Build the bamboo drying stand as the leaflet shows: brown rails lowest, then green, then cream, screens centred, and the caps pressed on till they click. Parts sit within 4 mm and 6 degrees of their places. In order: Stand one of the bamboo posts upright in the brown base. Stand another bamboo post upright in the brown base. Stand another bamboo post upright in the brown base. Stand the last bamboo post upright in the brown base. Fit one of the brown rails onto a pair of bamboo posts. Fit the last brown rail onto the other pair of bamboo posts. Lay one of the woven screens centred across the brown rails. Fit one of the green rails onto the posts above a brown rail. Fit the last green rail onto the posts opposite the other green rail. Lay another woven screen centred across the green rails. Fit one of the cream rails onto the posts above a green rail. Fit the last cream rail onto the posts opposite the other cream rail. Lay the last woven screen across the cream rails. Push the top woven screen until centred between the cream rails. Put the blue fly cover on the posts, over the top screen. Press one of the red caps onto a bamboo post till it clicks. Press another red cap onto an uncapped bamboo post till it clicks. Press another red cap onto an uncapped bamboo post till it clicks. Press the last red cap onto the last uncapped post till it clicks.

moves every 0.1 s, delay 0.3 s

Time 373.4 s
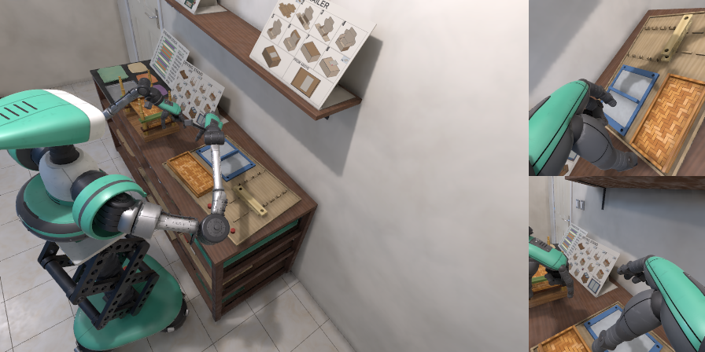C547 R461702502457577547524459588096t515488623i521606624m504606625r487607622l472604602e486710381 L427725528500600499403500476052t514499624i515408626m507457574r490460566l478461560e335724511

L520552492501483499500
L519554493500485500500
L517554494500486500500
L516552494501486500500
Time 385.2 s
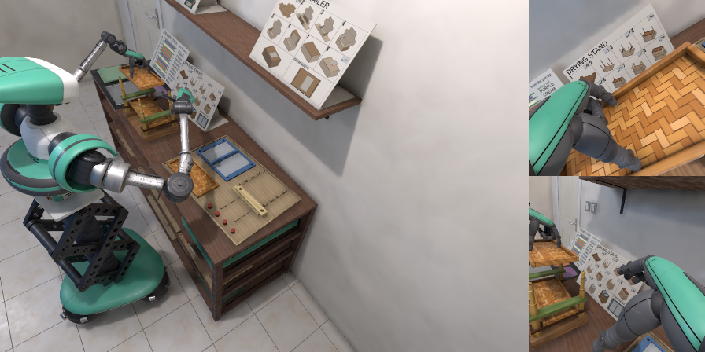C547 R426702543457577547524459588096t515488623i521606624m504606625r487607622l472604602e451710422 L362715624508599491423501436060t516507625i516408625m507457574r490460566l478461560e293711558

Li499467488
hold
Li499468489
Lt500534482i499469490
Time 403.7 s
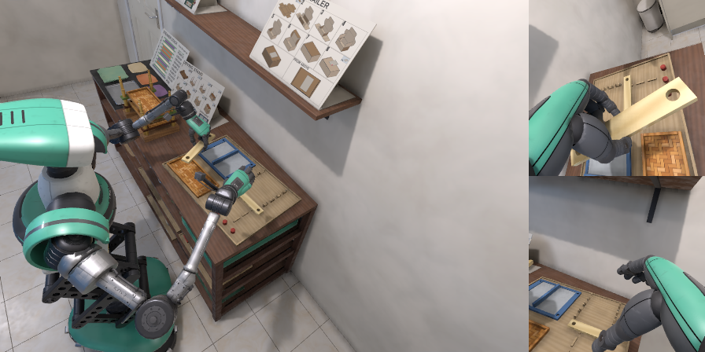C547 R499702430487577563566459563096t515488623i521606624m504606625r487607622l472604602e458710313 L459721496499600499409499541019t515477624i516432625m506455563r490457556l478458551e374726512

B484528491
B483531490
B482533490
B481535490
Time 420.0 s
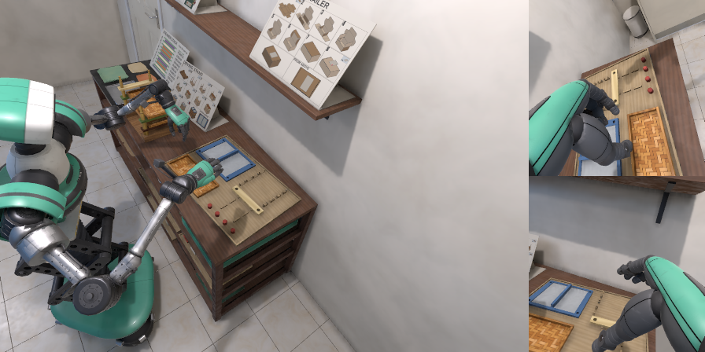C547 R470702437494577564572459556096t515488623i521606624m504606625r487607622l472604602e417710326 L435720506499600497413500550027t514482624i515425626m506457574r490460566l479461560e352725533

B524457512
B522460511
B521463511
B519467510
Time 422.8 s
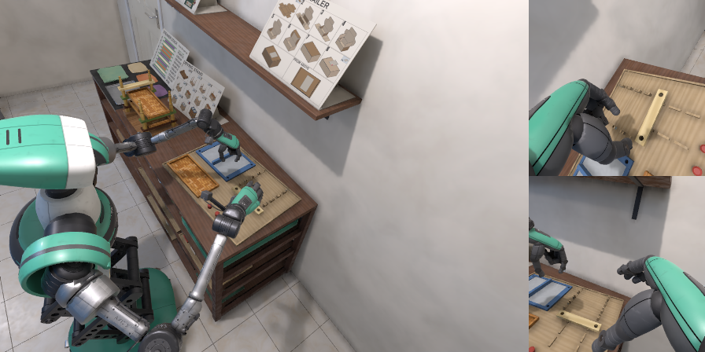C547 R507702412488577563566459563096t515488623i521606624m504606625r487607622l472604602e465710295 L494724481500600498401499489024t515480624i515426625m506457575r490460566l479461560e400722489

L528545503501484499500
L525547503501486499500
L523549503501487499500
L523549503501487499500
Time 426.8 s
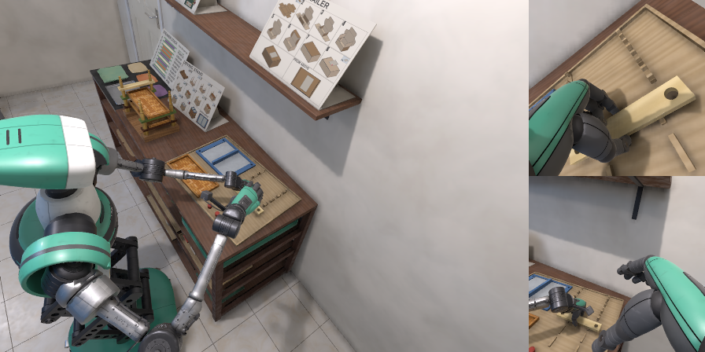C547 R507702412488577563566459563096t515488623i521606624m504606625r487607622l472604602e465710295 L518792482500600499427500432018t515476624i515430625m506457569r490460561l479460555e414735464

L500495500
L500487500e500496506
L499473501500499500500m500499498r499499499l500499499
L499459502
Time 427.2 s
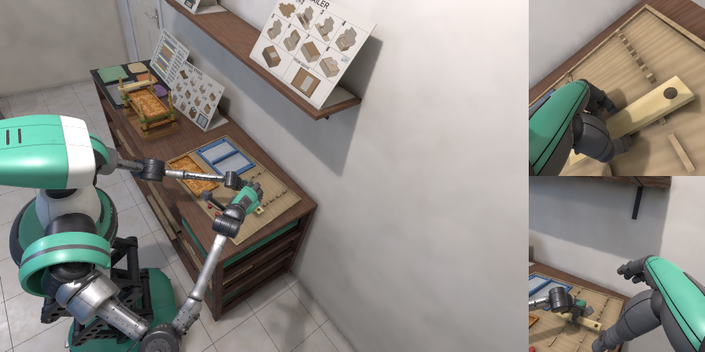C547 R507702412488577563566459563096t515488623i521606624m504606625r487607622l472604602e465710295 L518792482500600499427500432018t515476624i515430625m506456566r491460558l479460553e414735464

L497451506500497500500
L494449514500493500500m500499499r500498499l500499499
L491450520500490501500
L490450523500488501500
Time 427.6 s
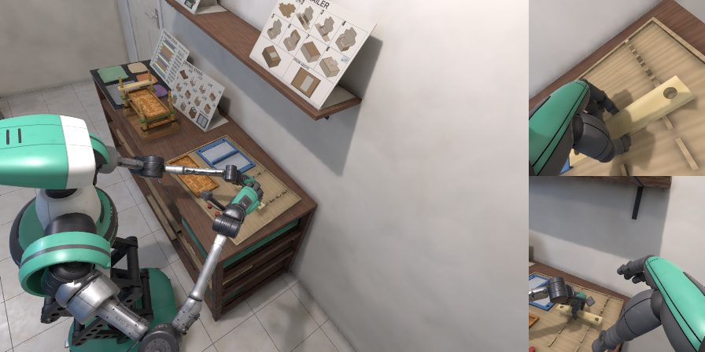C547 R507702412488577563566459563096t515488623i521606624m504606625r487607622l472604602e465710295 L518782483500600499427500431018t515475624i515430625m506456563r490459557l478459552e413733467

L490450524500488500500
L489450525500488500500
L489451525500487500500e506479512
L489453526500486500500
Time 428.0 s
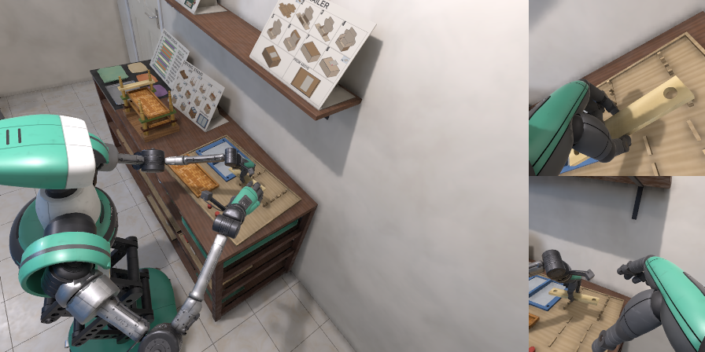C547 R507702412488577563566459563096t515488623i521606624m504606625r487607622l472604602e465710295 L514759491500600500438500421019t515475624i515430625m506455562r490457556l478458551e413729472

L488455530500485500500
L486459533500483501500
L485463536500482500500
L485470536500481500500
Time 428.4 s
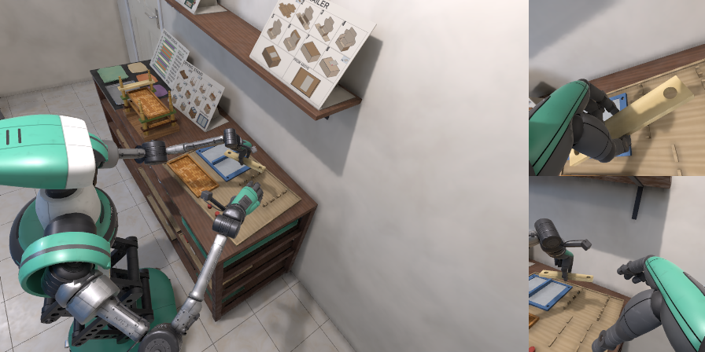C547 R507702412488577563566459563096t515488623i521606624m504606625r487607622l472604602e465710295 L509740501501600500454500411019t515475624i515430625m506455562r490457556l478458551e415721477

L485478537500481500500
L485484537500481500500
L485490537500481500500
L485495536500481500500t500488498i502513497
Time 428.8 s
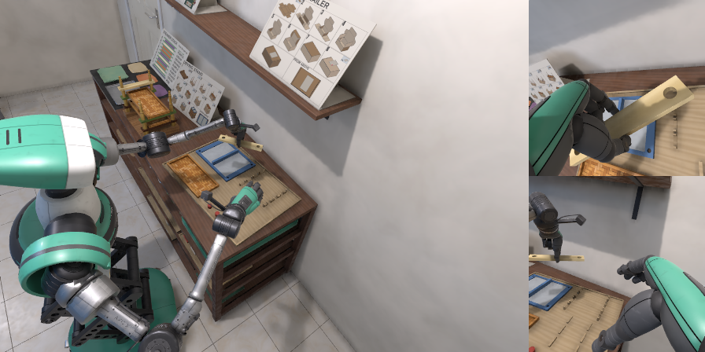C547 R507702412488577563566459563096t515488623i521606624m504606625r487607622l472604602e465710295 L503726516502600499479500402019t515475624i515430625m506455562r490457556l478458551e418712480

L487498531500484500500
L490499524501488499500
L494499514501493499500
L497499506501496500500
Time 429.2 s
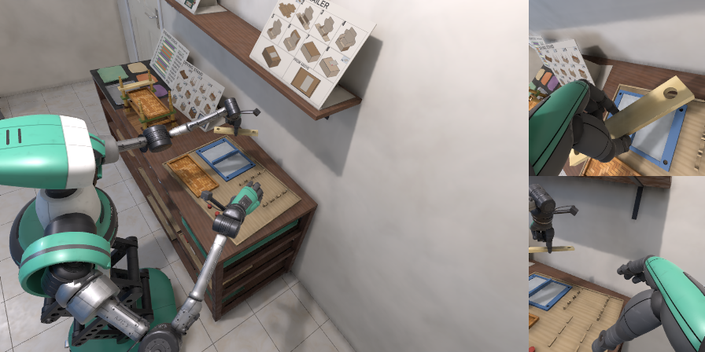C547 R507702412488577563566459563096t515488623i521606624m504606625r487607622l472604602e465710295 L496722531502600499506499400019t515476624i515430625m506455562r490457556l478458551e419705481

hold
hold
hold
B500501503
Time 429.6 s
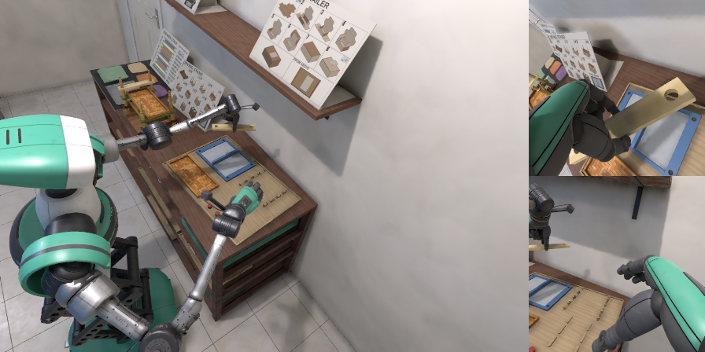C547 R507702412488577563566459563096t515488623i521606624m504606625r487607622l472604602e465710295 L494722536503600500515500401019t514476624i515430625m506455562r490457556l478458551e420702481

B501505513
B502510528
B503515542
B503520555
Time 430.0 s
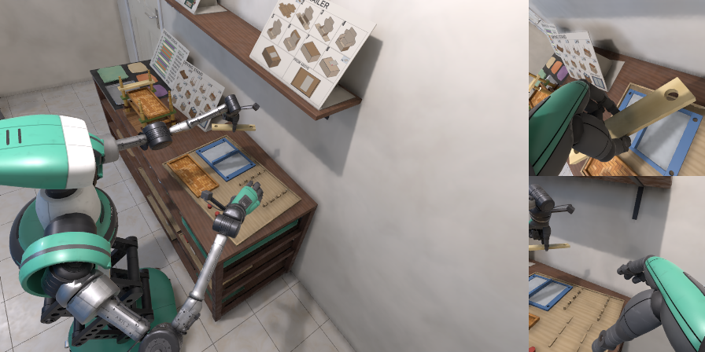C547 R507702412488577563566459563096t515488623i521606624m504606625r487607622l472604602e465710296 L494722536502600500515500401019t514476624i515430625m506455562r490457556l478458551e420701481

B503524565
B503527572
B504528576
B504529577
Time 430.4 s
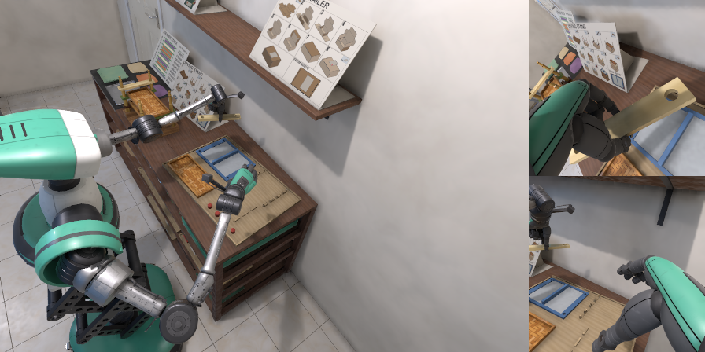C547 R500702436479577561557459571096t515488623i521606624m504606625r487607622l472604602e473710311 L470722557502600501528500404019t514476624i515430625m506455562r490457556l478458551e407701491

B504527575
B503525569
B503522560
B503518548
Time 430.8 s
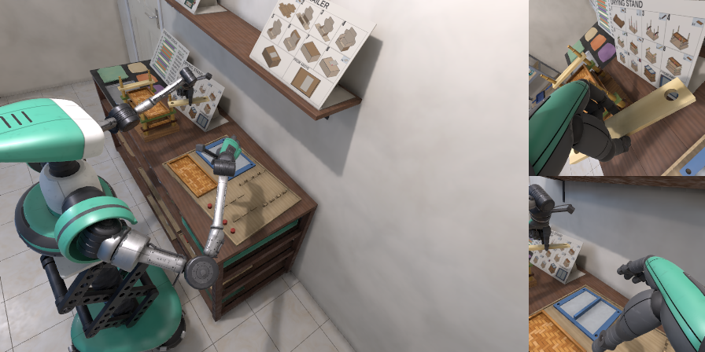C547 R482702472467577555541459582096t515488623i521606624m504606625r487607622l472604602e482710344 L427722584502600501548500412019t514476624i515430625m506455562r490457556l478458551e380701506

B502513534
B501507519
hold
Lt502488497
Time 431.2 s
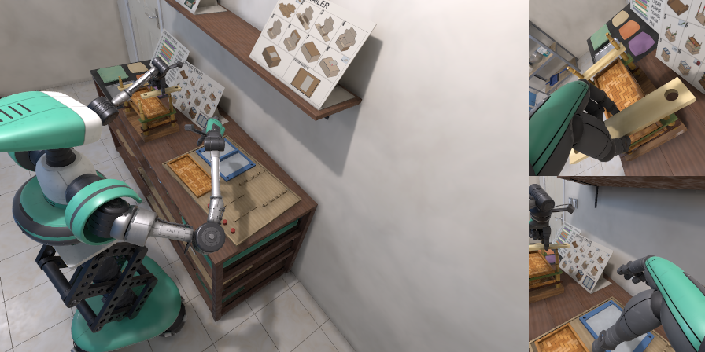C547 R463702496459577549527459587096t515488623i521606624m504606625r487607622l472604602e484710372 L391722598502600501561499421019t514476624i515430625m506455562r490457556l478458551e355701513

hold
hold
hold
L494503500
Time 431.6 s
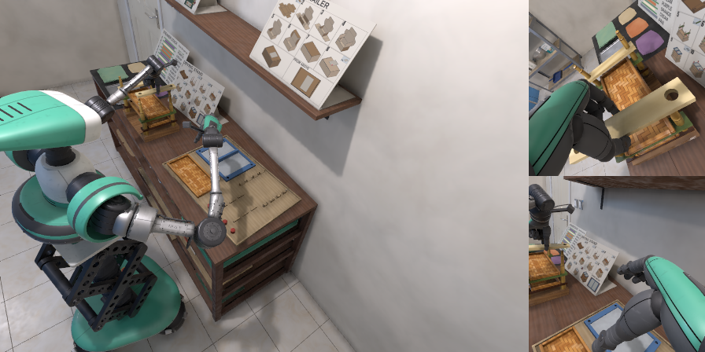C547 R461702498457577548525459588096t515488623i521606624m504606625r487607622l472604602e484710377 L387722598502600502563500422019t515476624i515430625m506455562r490457556l478458551e351702514

L491506498
L491509498500499501500
L493510499
L496507499
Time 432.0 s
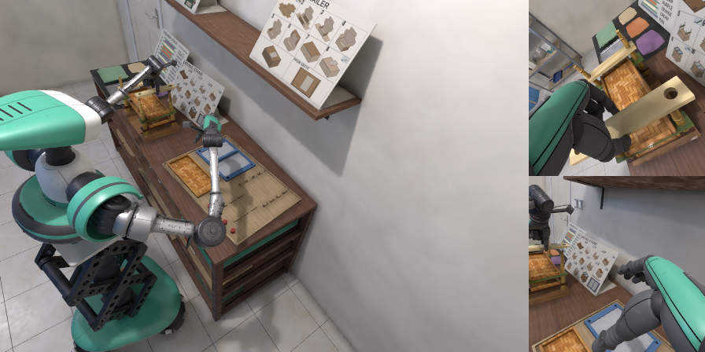C547 R461702499458577548525459588096t515488623i521606624m504606625r487607622l472604602e484710377 L386723599502600501563500422019t515476624i515430625m506455562r490457556l478458551e350702514

hold
L500499500
hold
hold
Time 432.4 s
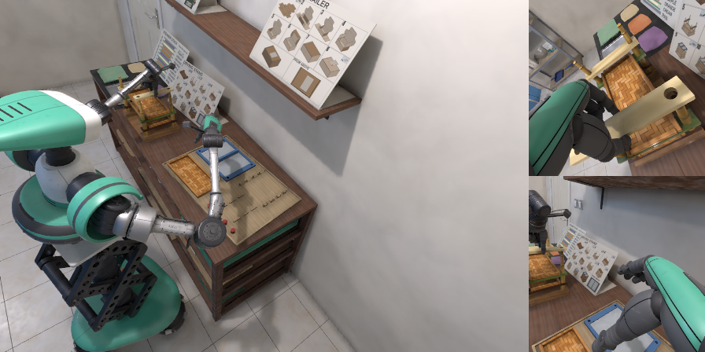C547 R461702498458577548525459588096t515488623i521606624m504606625r487607622l472604602e484710377 L383727598501600501564500423019t515476624i515430625m506455562r490457556l478458551e347706514

hold
hold
hold
L499499500
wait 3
L501502499
L502504499500501500500
L501506499
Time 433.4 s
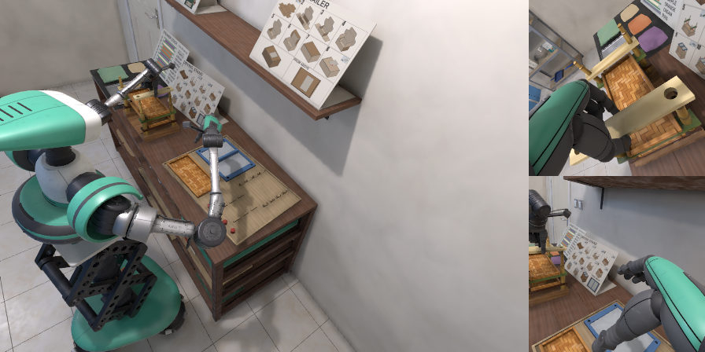C547 R461702498458577548525459588096t515488623i521606624m504606625r487607622l472604602e484710377 L383726598501600501564500423019t515476624i515430625m506455562r490457556l478458551e347706514

L500505500
L500504500
hold
hold
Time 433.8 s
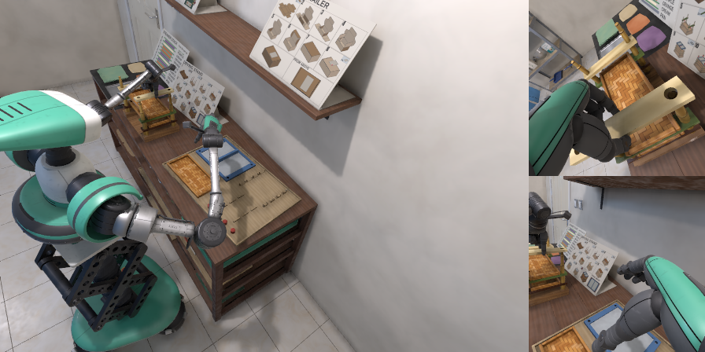C547 R461702498458577548525459588096t515488623i521606624m504606625r487607622l472604602e484710377 L384728598501600501563500422019t515476624i515430625m506455562r490457556l478458551e347707514

hold
L499507499
L499515499
L499523500
L499527500499499499500
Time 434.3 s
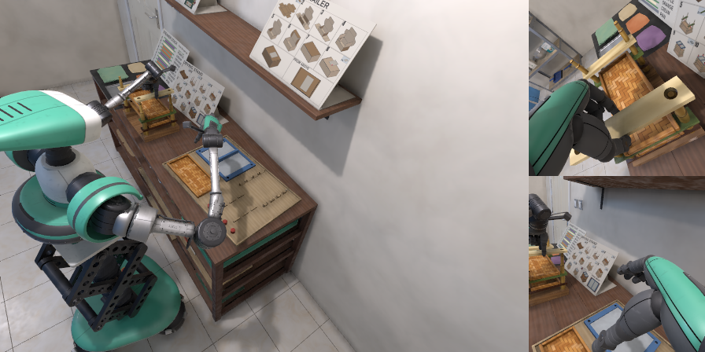C547 R461702498458577548525459588096t515488623i521606624m504606625r487607622l472604602e484710377 L384729598501600501563500422019t515476624i515430625m506455562r490457556l478458551e347707514

L499528500
L499526500
L500521500
L500516499
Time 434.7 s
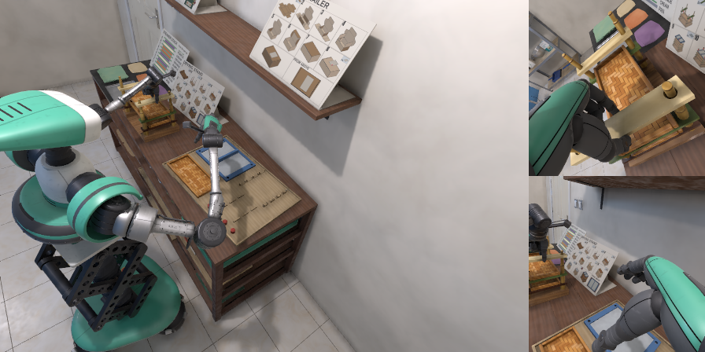C547 R461702498458577548525459588096t515488623i521606624m504606625r487607622l472604602e484710377 L383736598501600501563500422019t515476624i515430625m506455562r490457556l478458551e346712513

L500508499
hold
hold
Lt500491498i501509498
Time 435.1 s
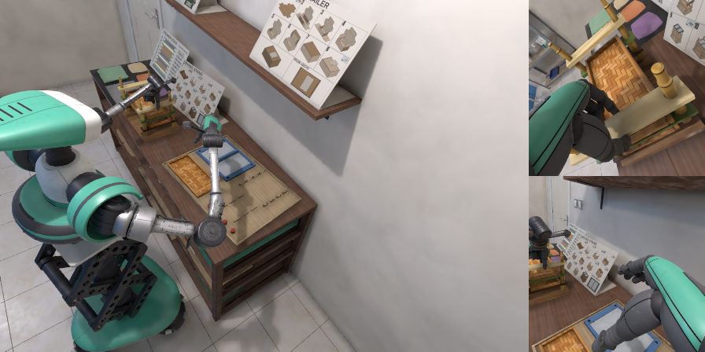C547 R461702498458577548525459588096t515488623i521606624m504606625r487607622l472604602e484710377 L383746598502600500564499423019t515476624i515430625m506455562r490457556l478458551e346715512

Lt500497499i500503499
Lt500501500i500499500
Lt500501500i500499500
Lt500502500i500498500
Lt500502500i500498500
Lt500504500i500496500
Li500498500m500501502r500501502l500501501
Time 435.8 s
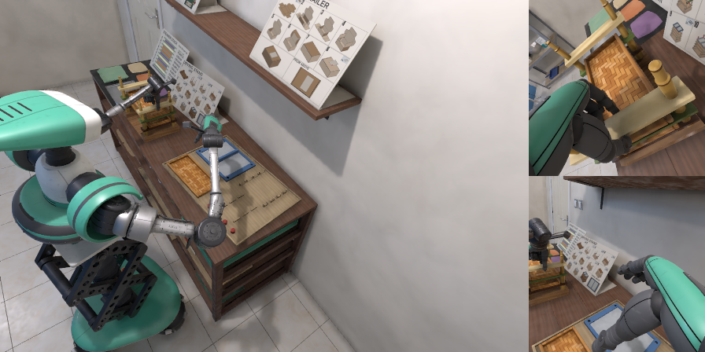C547 R461702498458577548525459588096t515488623i521606624m504606625r487607622l472604602e484710377 L383748598502600500564499423021t515477624i515428625m506455562r490457556l478458551e345716511

Lm500502507r500502504l500502504
Lm500502507r500503505l501503504
L500498500m500501507r500501506l501501505
L500489500m500500505
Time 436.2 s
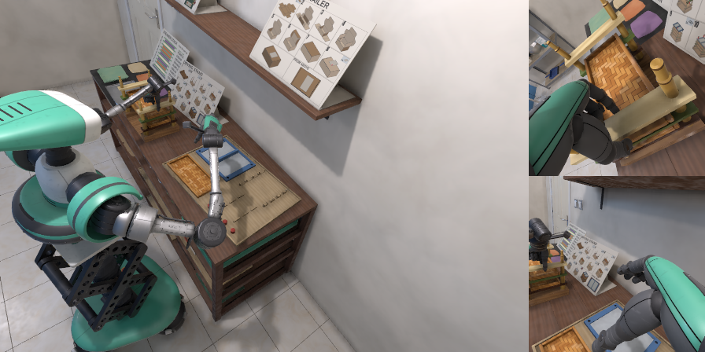C547 R461702498458577548525459588096t515488623i521606624m504606625r487607622l472604602e484710377 L383748598502600500564499423026t515480624i515425625m506455563r490457556l478458551e345716511

L500477500m500500504r500500504l500500503
L500462500l500501502
L500451499t500503500i500497500r500500502l500500502
L502446497500503501500t500509500i500492500r500500502
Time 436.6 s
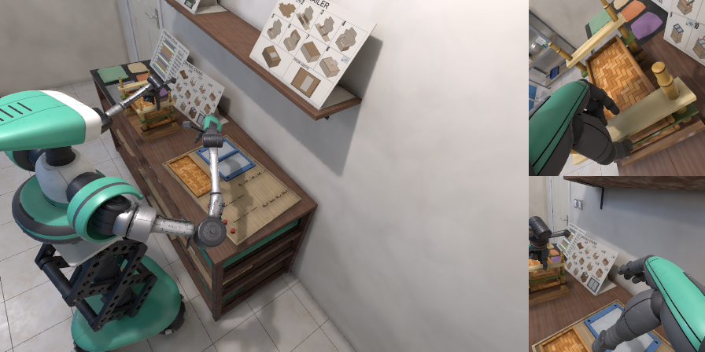C547 R461702498458577548525459588096t515488623i521606624m504606625r487607622l472604602e484710377 L383745598502600500564499423026t515481624i515425625m506457572r490459563l479460557e345715512

L505449493500506501500t500514500i500486500
L511467486501511500500t500515500i500486500
L515486480500516500500t500510500e489510500
L517499477500519501500e486516499
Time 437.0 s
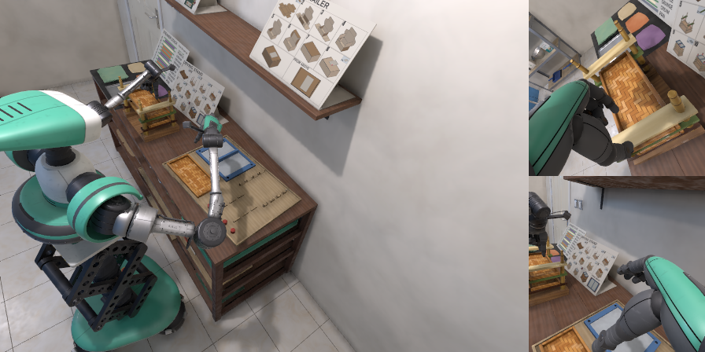C547 R461702498458577548525459588096t515488623i521606624m504606625r487607622l472604602e484710377 L384725597501600500562500421033t515486624i515420625m506457574r490459566l478461559e347708514

L518500476500520501500
L519501476500520500500
L519500476500520500500
L519500476500520500500
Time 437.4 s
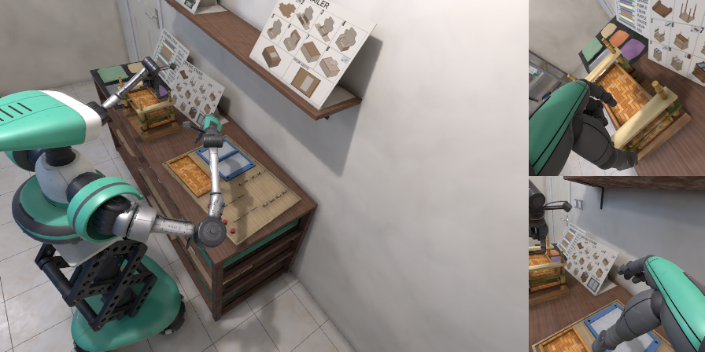C547 R461702498457577548525459588096t515488623i521606624m504606625r487607622l472604602e484710377 L390719589501600501543501410051t515499624i515408625m506457574r490460566l478460559e344709514

L519500476499520500500
L518501477499520500500
L518502477500520500500
L518505477500519500500
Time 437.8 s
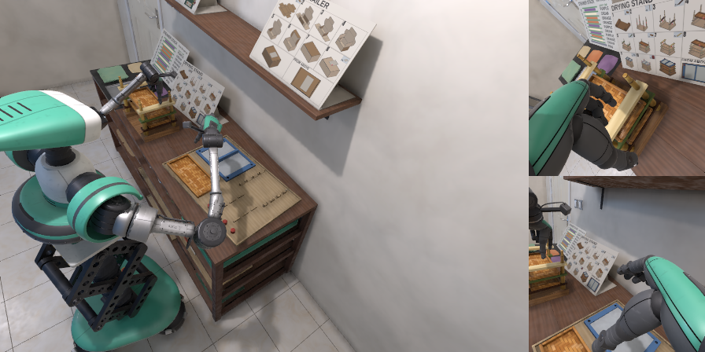C547 R461702498457577548525459588096t515488623i521606624m504606625r487607622l472604602e484710377 L398720580501600501516501401052t515499624i515408625m506457574r490460566l478460559e341715513

L518510476500519500500
L518517476500520500500
L518524477500520500500
L518533477499519500500
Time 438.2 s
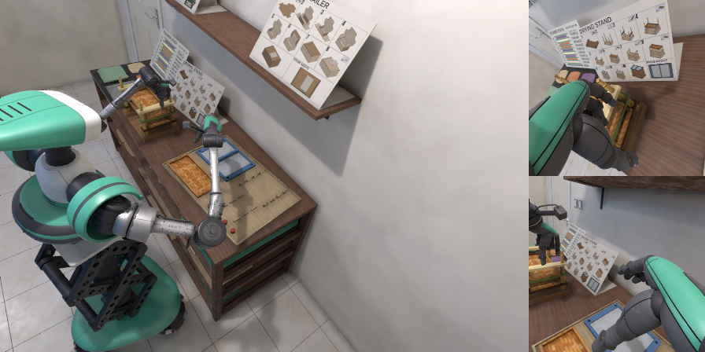C547 R461702498458577548525459588096t515488623i521606624m504606625r487607622l472604602e484710377 L405721572501600501491501400052t515499624i515408625m506457574r490460566l478460559e339719511

L518540477499519500500
L517546479500518500500e487520489
L516549481500516499500e486519489
L514552483500515499500
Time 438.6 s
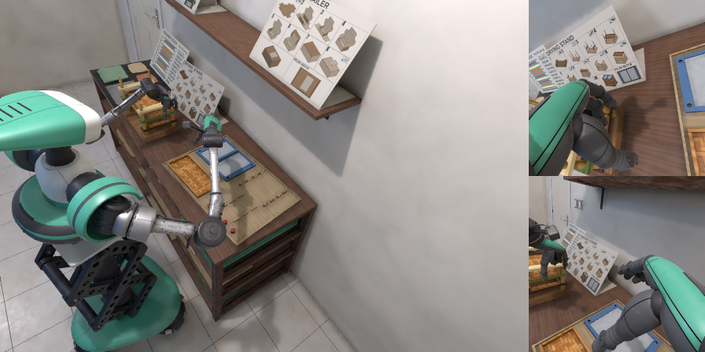C547 R461702498458577548525459588096t515488623i521606624m504606625r487607622l472604602e484710377 L414733561500600501461501408052t515499624i515408625m506457574r490460566l478460559e337726508

L513553483500514500500
L513552484500513500500
L512550485500513500500
L510540488500510499500
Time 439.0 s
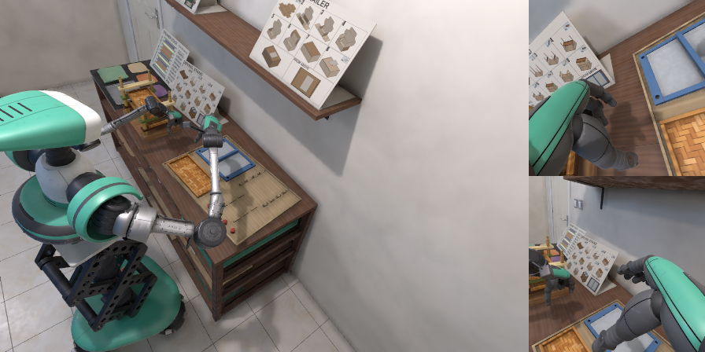C547 R461702498458577548525459588096t515488623i521606624m504606625r487607622l472604602e484710377 L420750555500600501442501418052t515499624i515408625m506457574r490460566l478460559e332734503

L507529491500507499500
L503515495500504499500
L501505498
hold
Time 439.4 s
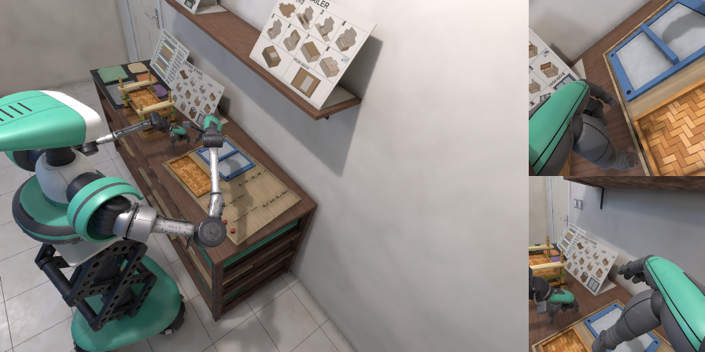C547 R461702498458577548525459588096t515488623i521606624m504606625r487607622l472604602e484710377 L426772548500600501428501431052t515499624i515408625m506457574r490460566l478460559e330740498

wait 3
B498494501
B495484501
B491472500
B488464500
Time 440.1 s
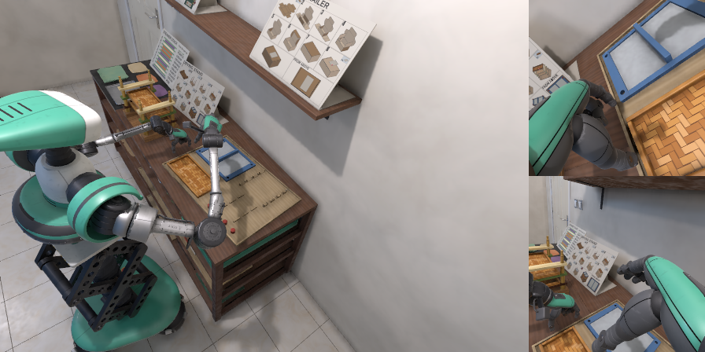C547 R461702498458577548525459588096t515488623i521606624m504606625r487607622l472604602e484710377 L426775548500600501426501432052t515499624i515408625m506457574r490460566l478460559e330741497

B486458500
B485456501
B486458501
B488464501
